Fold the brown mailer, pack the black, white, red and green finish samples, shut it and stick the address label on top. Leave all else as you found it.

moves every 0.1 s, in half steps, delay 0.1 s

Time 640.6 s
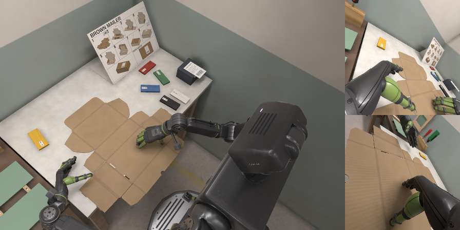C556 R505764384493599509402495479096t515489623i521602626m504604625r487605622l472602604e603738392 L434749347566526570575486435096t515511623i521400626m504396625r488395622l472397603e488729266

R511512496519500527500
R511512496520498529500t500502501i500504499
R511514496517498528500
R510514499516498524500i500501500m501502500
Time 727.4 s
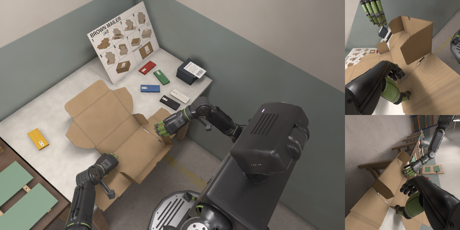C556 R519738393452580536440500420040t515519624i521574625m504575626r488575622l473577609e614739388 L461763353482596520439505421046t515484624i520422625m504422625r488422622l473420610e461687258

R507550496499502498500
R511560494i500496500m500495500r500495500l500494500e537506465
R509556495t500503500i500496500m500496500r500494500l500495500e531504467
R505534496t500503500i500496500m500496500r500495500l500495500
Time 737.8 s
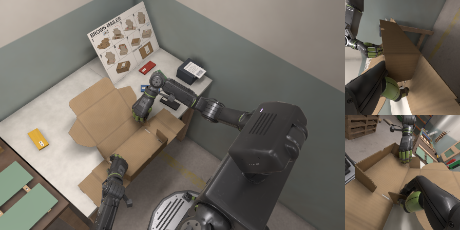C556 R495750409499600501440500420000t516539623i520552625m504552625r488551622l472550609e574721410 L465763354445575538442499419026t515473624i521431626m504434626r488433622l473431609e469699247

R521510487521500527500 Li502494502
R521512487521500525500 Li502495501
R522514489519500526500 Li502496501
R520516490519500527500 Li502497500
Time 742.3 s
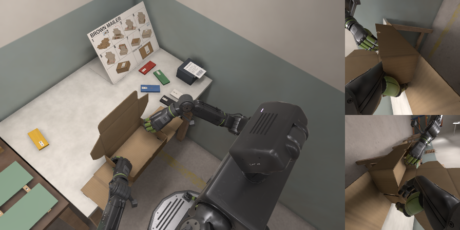C556 R503747403450579534443500418032t516522624i523569625m505568626r487567621l472566610e609734401 L468764354442572537443496418000t516460624i520448624m505448625r488448621l472450609e471703246

R532470502480520502500t500477501i498529500m500524501r500528501l499526495
R539490504476524503500t500487499m499517499r500516499l501514496
R540496506474526504500t500495499r500509499l500510496 Lt502470485i500512495m500512493l502502499
R540498506473526502500
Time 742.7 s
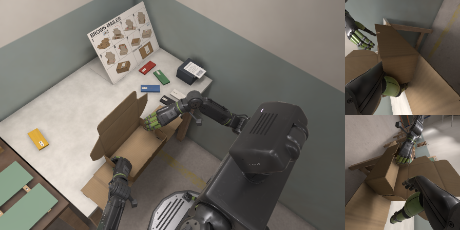C556 R511742403453583529431486429094t515493624i521603625m504600626r487600622l472596606e614734399 L468764354442573537443496418000t516460624i520448624m505448625r488448621l472450609e471703246

R539498504473526502500m500502500
R540498506473526502500 Li500511496m497513493
R542498506473526502500
R539498504476526503500l500502499
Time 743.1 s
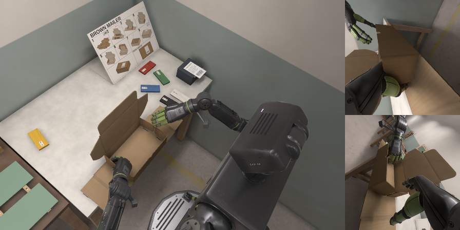C556 R520741405456588520420472448096t515490624i521603625m504604626r487604622l472600605e624735393 L468763354442573537443496418000t516461624i520449624m506448625r488448621l473450609e471703246

R539500504476526503500e535506453
R539500504473524502500l500502499e533506452 Lm500512494l503502499
R541504504477524505500
R542510501483526512500
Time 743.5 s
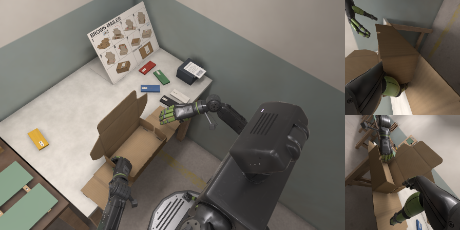C556 R529742405457589511413461471096t515490624i521603625m504604626r487604622l472602603e632736383 L468763354442572537443496418000t515461624i520449625m506448625r488448621l473450609e471703246

R546518498487526517500 Li500510495m499513493l501501499
R549524497490526520500
R549526497490526522500
R549526497491526524500
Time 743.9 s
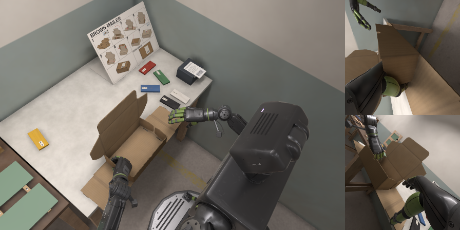C556 R539746405447584511415447493096t515490624i521603625m504604626r487604622l472602603e643734365 L468763354442572537443496418000t515460624i520448624m505448626r488448621l473450608e471703246

R547526496493526523500
R547528496493526523500e533464425
R546534498493526523500e524468436
R540544502495524525500e490488430 L498516494
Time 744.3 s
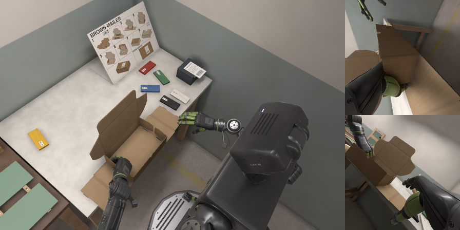C556 R550751405435574518427433513096t515490624i521603625m504604626r487604622l472602603e651727345 L468763354442572537443496418000t515460624i520448624m505448626r488448621l473450608e471703246

R532560509500522525500e446514423
R519580515507520527500e421532443
R510594518512518530500e422542481 Li500510496l500501500
R509598520514518531500e433544515
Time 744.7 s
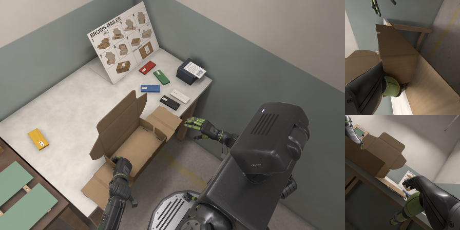C556 R556766407425559530446419523096t515490624i521603625m504604626r487604622l472602603e642729331 L468763354442572537443497418000t515460624i520448624m505448626r488448621l473450608e471703246

R503598522513516527500e445544545
R488594527511510522500e445544570
R472578530509504516500e435542573
R464542531504502507500e445528551
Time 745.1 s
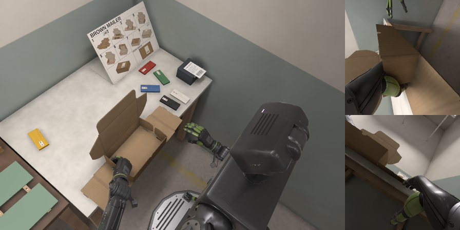C556 R554786413418539543466408518096t515490624i521603625m504604626r487604622l472602603e628739339 L468763354441572537443497418000t515460624i521448624m505448626r488448621l472449609e471704246

R462508527
R472478517 Lt504469484i499514493m500510495
R484458509499498496500
R494440506499490496500
